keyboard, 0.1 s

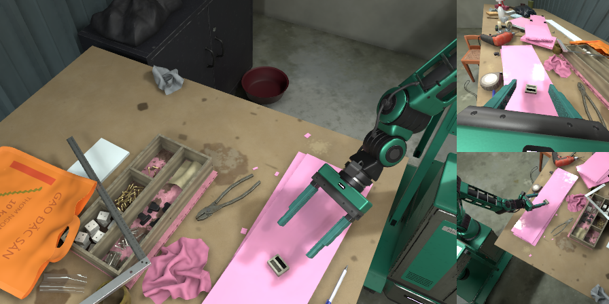R 122 849 437, -68 56 -47, -57 0 82, 87. Camera 1765, -3 78 63, 100 4 0

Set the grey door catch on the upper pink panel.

> d4 r7 w3
